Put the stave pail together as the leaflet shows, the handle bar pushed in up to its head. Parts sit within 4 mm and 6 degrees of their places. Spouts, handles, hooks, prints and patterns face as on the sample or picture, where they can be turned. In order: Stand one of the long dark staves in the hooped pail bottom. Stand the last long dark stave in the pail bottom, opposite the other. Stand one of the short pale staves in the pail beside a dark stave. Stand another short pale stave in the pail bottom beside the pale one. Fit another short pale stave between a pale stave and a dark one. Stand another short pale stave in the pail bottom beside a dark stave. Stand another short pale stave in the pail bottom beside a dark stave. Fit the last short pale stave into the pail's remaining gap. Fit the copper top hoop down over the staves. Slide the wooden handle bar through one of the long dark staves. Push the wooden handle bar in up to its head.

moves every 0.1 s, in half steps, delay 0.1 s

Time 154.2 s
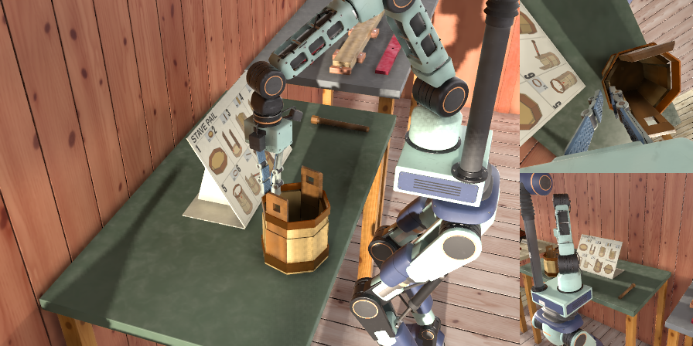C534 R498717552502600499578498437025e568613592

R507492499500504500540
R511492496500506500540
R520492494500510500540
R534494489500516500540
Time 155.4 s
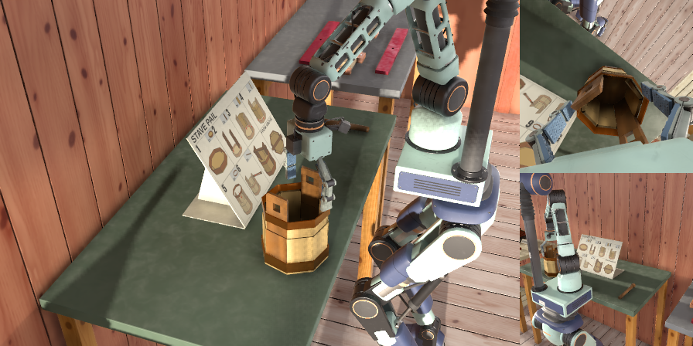C534 R520717545500600500548500412137e582606592

R500520500
R500522500
R502522501
R502524501
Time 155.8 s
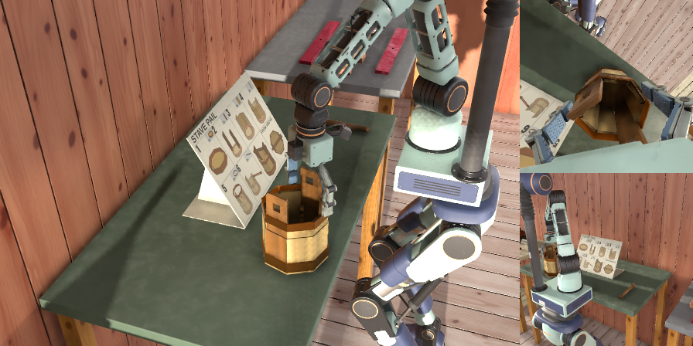C534 R520721545500600500548500412138e581607591

R504532502
R505538502
R502536501
R501534503e490510484
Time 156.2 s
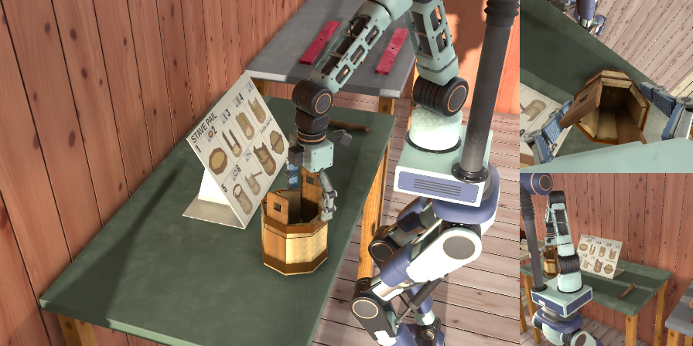C534 R520725545499600499548500412138e580608590

R503534503
R506540505502500496497
R507536503
R507532503
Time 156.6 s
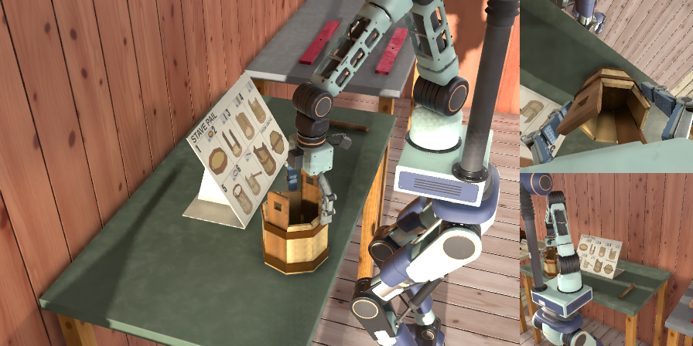C534 R520727545498600498547500412138e579608589

R505516502
R502496501
R500480500
R496468498
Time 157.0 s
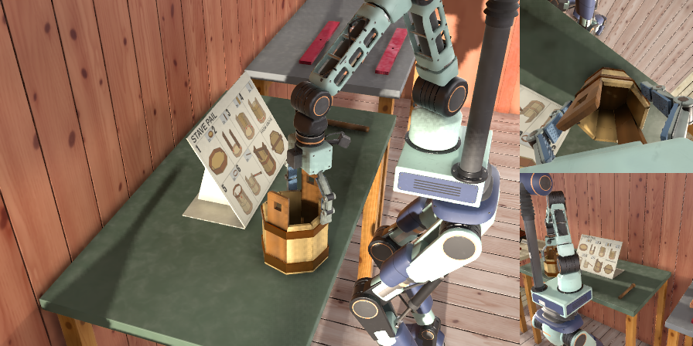C534 R520726545500600500547500412135e579608589

R481466489
R465476480
R447488472
R440498468
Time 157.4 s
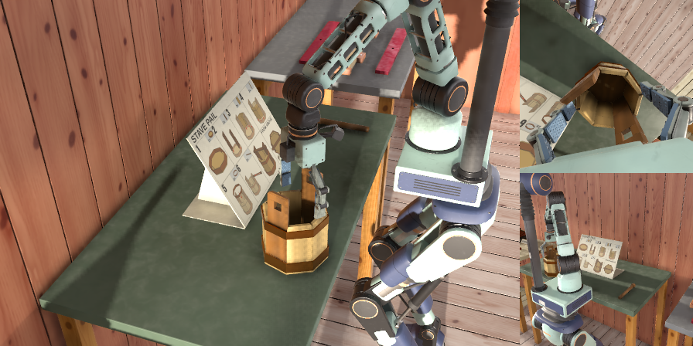C534 R515719542500600500548500412135e578609589

R445508471
R460514477
R479518488
R495522498
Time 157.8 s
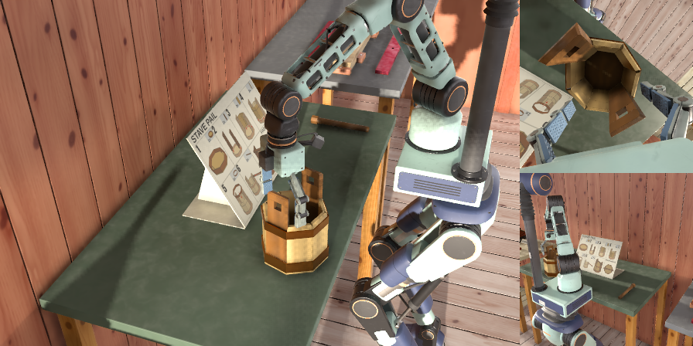C534 R504721536501600500548500412135e569615583

R500524500
R500526500
R502528501
R502528501
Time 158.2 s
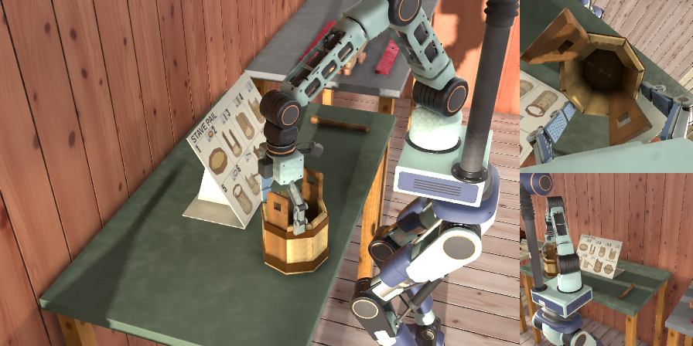C534 R504726536500600500548500412137e567616582

R504536502
R505544502
hold
R505546502
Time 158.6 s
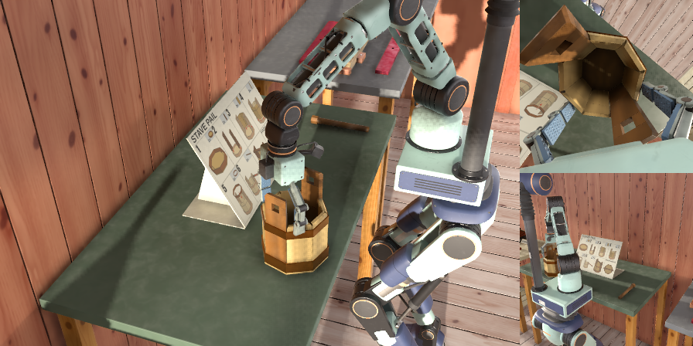C534 R504727536499600499548500412138e567616581

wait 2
R504522502
R504496502
R515448507
R530398516
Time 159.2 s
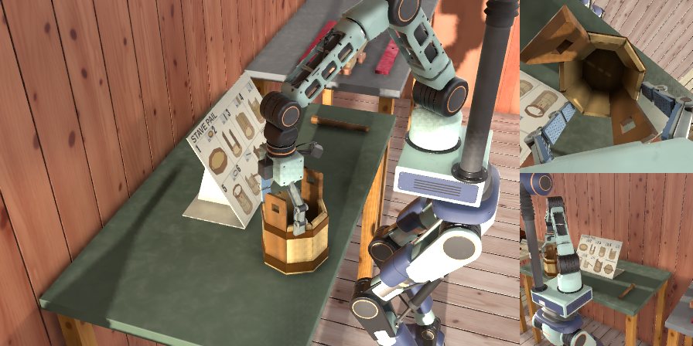C534 R504726536501600500548500412136e567617582

R562370532
R580382543
R553430528
R516480509
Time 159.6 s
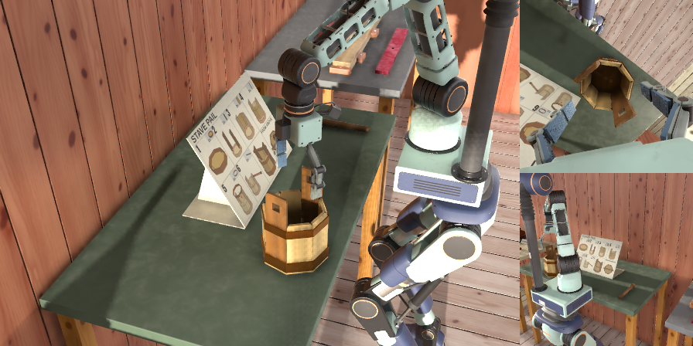C534 R516702542500600499548500412135e583606593

hold
hold
R502500501
R499494502501502498460
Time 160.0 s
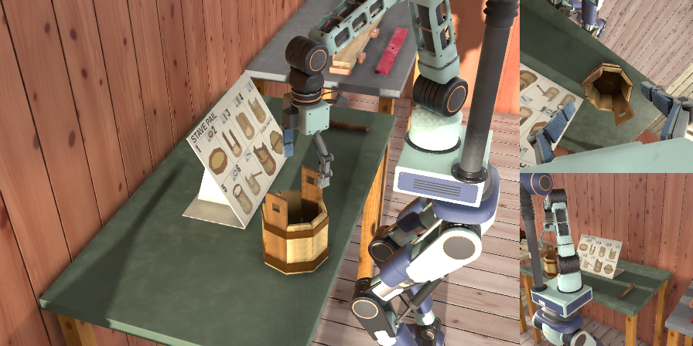C534 R518699543500600500548500412135e585605594

R492478507507504494460
R488466526512508488460
R489466563516516479460
R494474600517522472460
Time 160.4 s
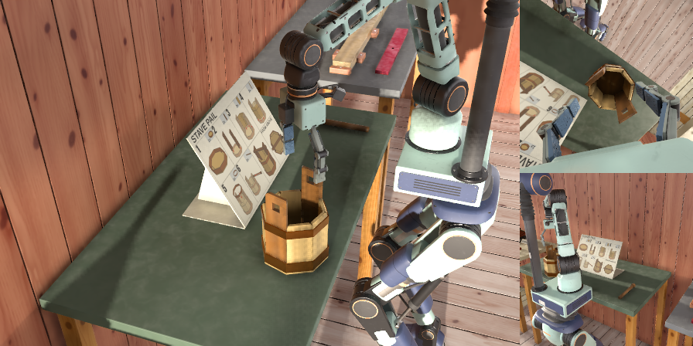C534 R517695546505600504545502411113e582606593

R503488620512524473460
R513502627509522475460
R519512627505518478473
R521518628503518479500
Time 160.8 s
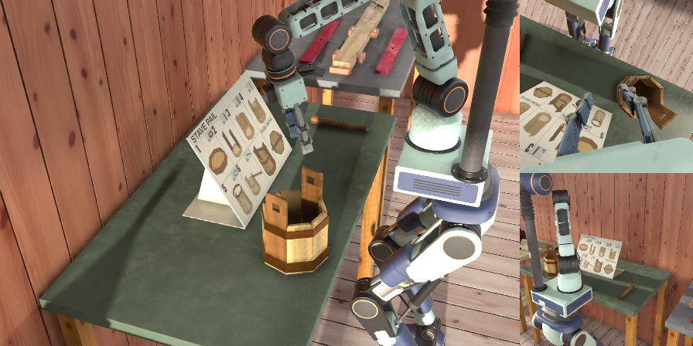C534 R517692570525596511530503405056e578607597

R523522629502518481500
R525524625501516483500
R525526623499516482500
R525530625498516484500
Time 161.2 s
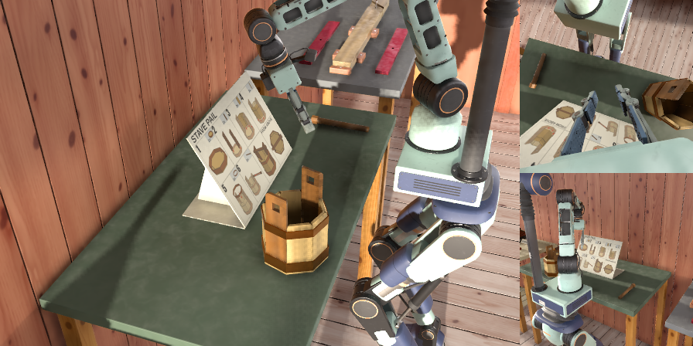C534 R522696598540591507517500401043e577606604

R524532623498514484500
R525534623498514484500e462516525
R525538623498514484500
R525540623498514484500
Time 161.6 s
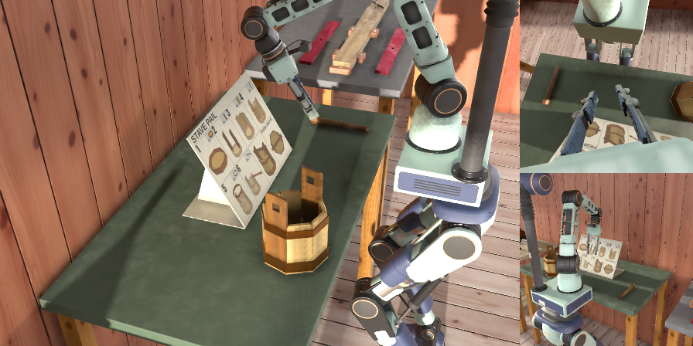C534 R527703625551586499505496400043e571608611

R523540620498514484500
R521544619497516483500
R521548619497516483500
R518552616498514484500
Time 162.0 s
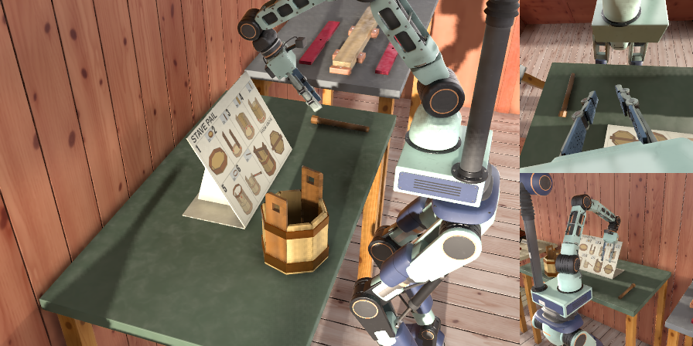C534 R532712651561578490492493401043e557616621

R515554612500516485500
R513560613499518482500
R508568609499518482500
R502574597503518484500
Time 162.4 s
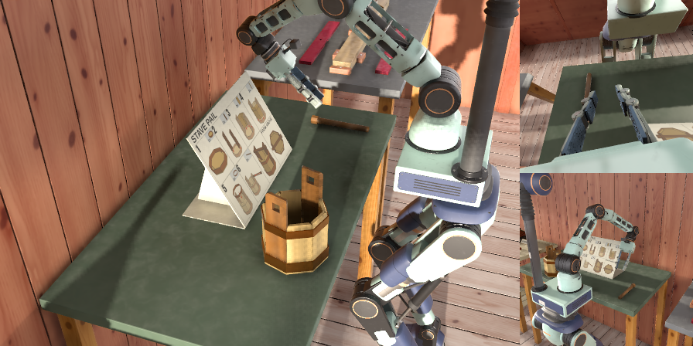C534 R536724676569569479478493403043e544633638

R496576577505516485500
R492574556506514487500
R490562531506508492500
R492544512503504497500
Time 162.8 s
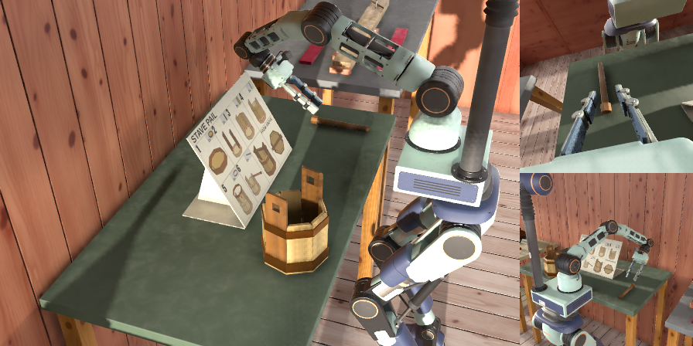C534 R536740694574561471465498406043e536659655

R493522501
R498506499502500501500
hold
hold
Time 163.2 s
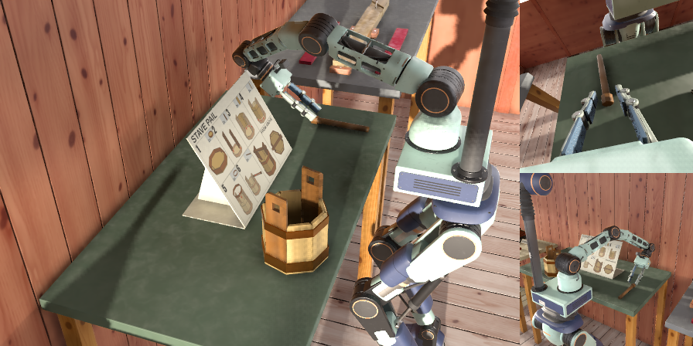C534 R535746696574560470463500407043e535665658

hold
hold
hold
R498510504
R498520505
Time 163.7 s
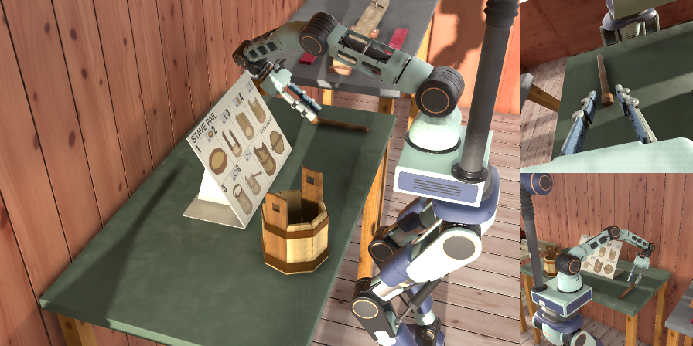C534 R535746696574560470463500407043e535665657

R498524505
R499522502
R500516500
hold
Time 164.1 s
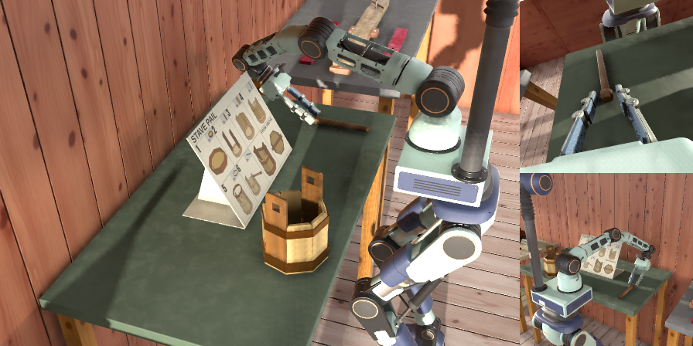C534 R534750697574560470463500407043e535669659

hold
hold
R500500500500500500460
R500500500500500500460
R500500500500500500460
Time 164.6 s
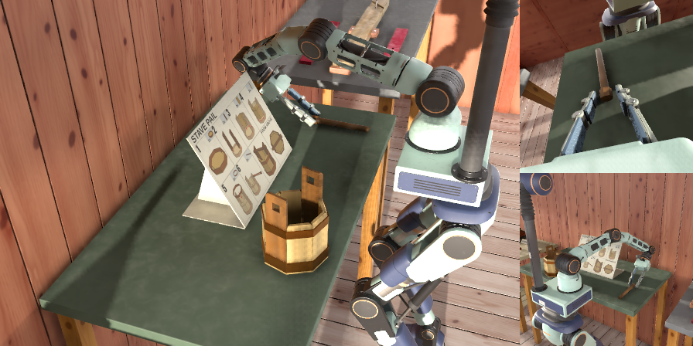C534 R534751697574560470463500407043e535670659

R500500500500500500464
hold
hold
R501488503499504502500
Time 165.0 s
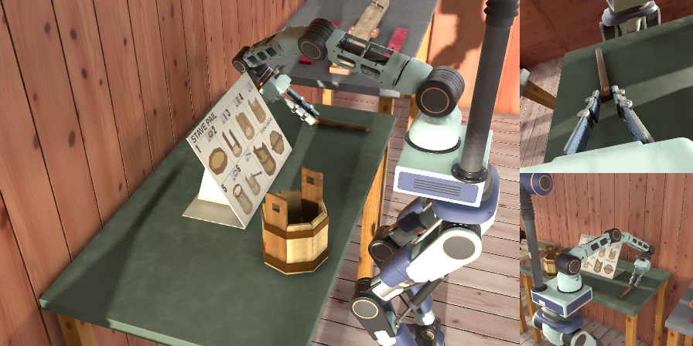C534 R534751697574560470463500407027e535670659

R500470504500510504500
R499458508500522509500
R497458512500534511500e527482532
R499462513499542513500e534480537
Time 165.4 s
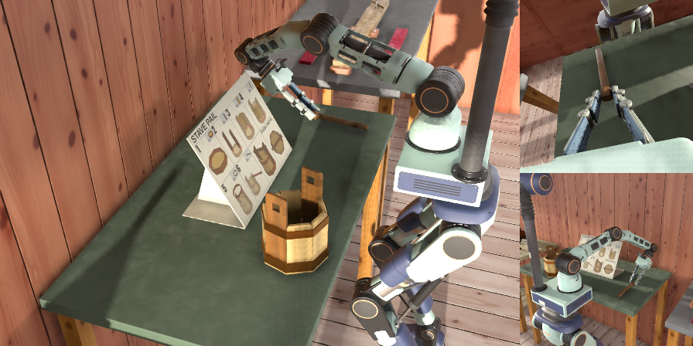C534 R534746697569563464455499411027e537666661

R500470509498544514500e538474537
R500474504498544514500
R500478500498544514500
R501480498498542514500
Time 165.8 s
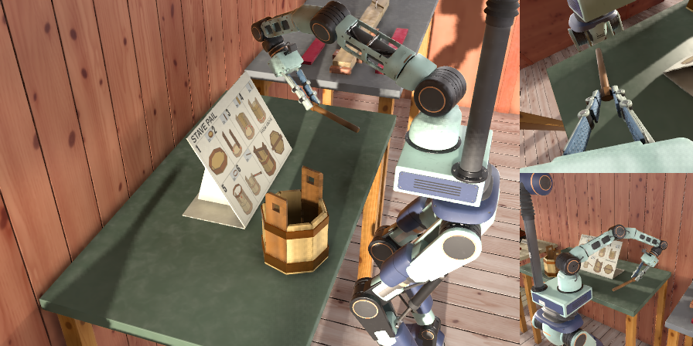C534 R534738700548568445429492430027e545660669

R502482496499538513500
R501484494498534510500
R501486494499526508500
R502492496498518505500
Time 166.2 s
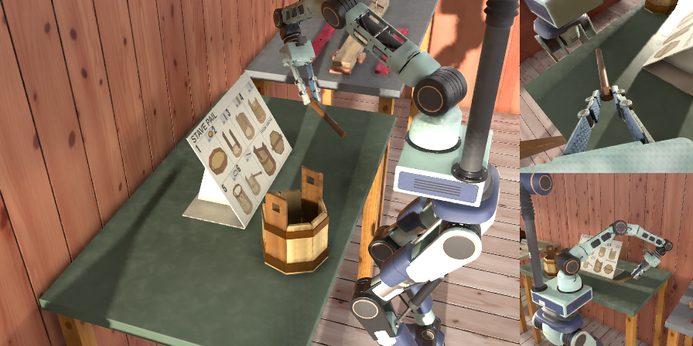C534 R534734699523571433413484453027e553651672

hold
hold
hold
hold
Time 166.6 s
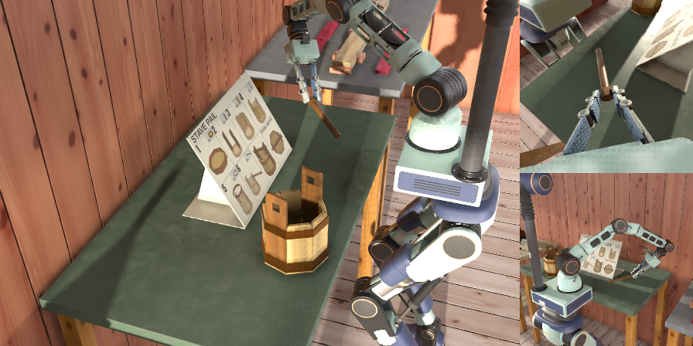C534 R534733698515571431410481461027e555649672

B499501500
B498504500
B495509500
B492514500
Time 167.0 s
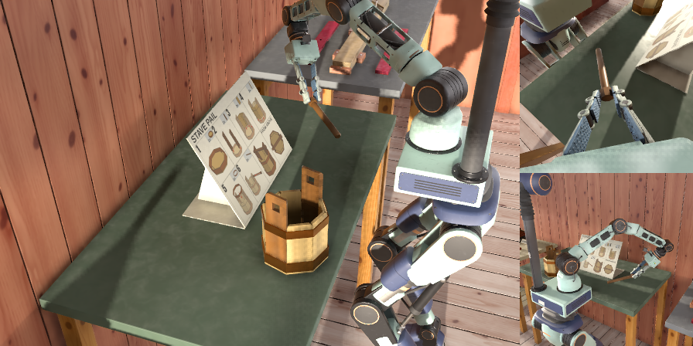C534 R534734697516571431410481460027e555649672

B489519500
B487522500
B485526500
B483529499
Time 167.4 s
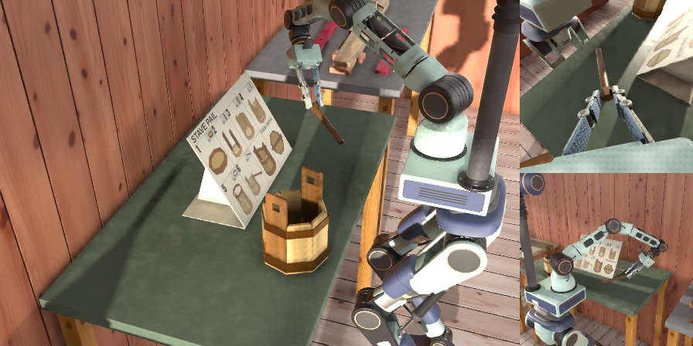C534 R536734687516571431410481460027e556649663

B481532499
B479534500
B479535500
B479536500
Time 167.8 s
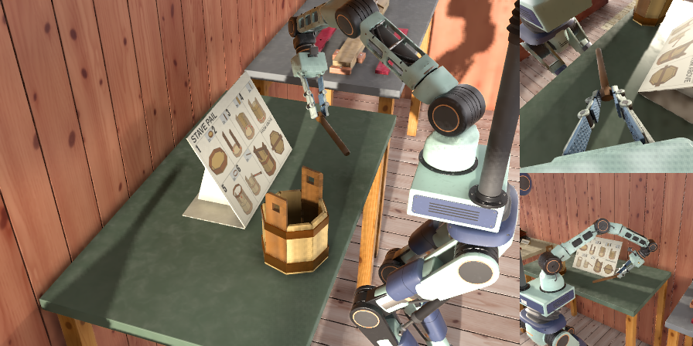C534 R539733671515571431410481460027e559649647

B478538499
B478537500
B479537500
B480534500
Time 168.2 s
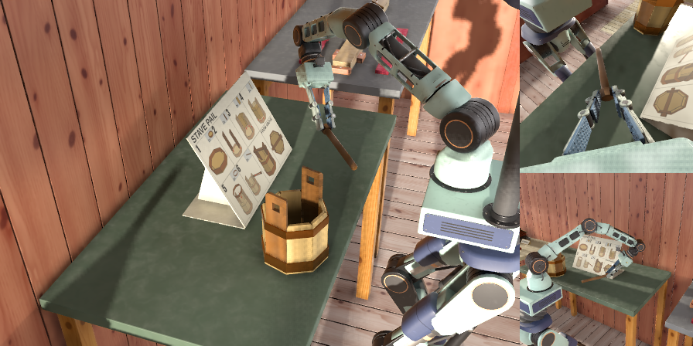C534 R541733652515571431410481460027e561649629

B481532499
B482530499
B484528500
B486524500
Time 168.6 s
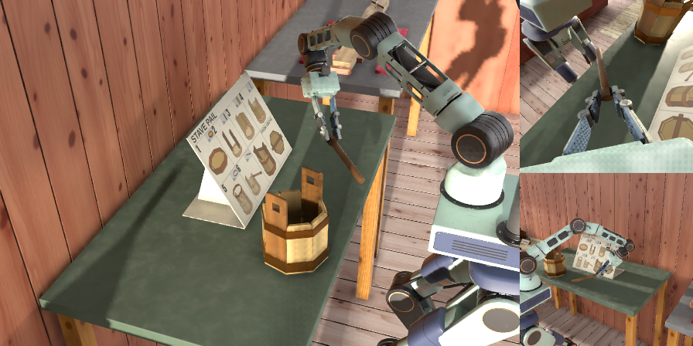C534 R544733636515571431410481461027e564649612

B488520500
B491516500
B493511500
B496506500
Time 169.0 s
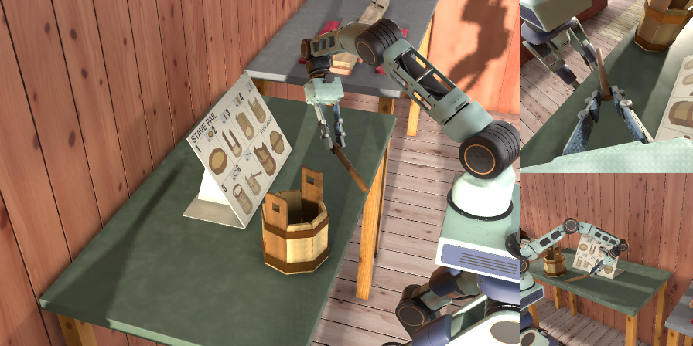C534 R545733627515571431410481461027e565649602

hold
hold
hold
hold
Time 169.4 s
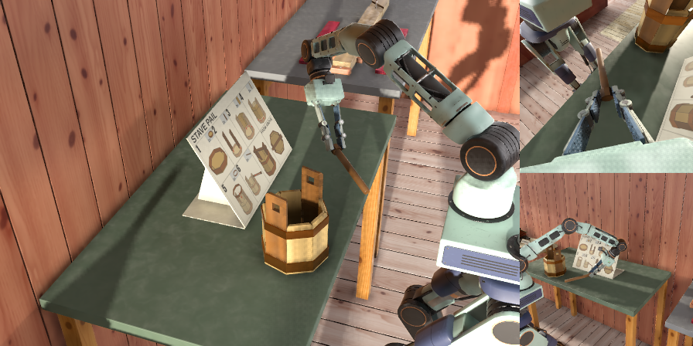C534 R545734626515571431410481461027e566649600

R503496497498510504500
R505492494495524506500
R508486488494538508500
R505480478491548509500
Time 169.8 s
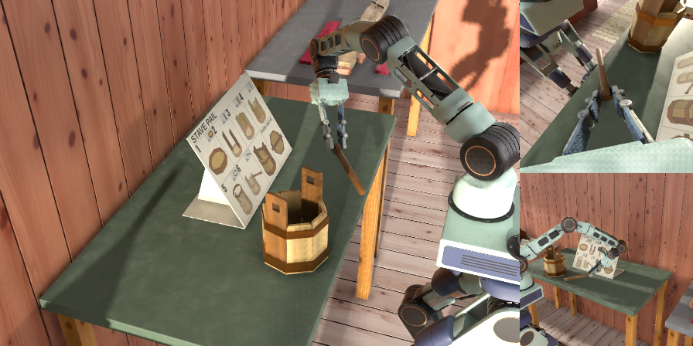C534 R546732625504569428407477472027e568646600

R509470467489552506500
R514462460486554502500
R518452451484554497500
R524448447484550493500
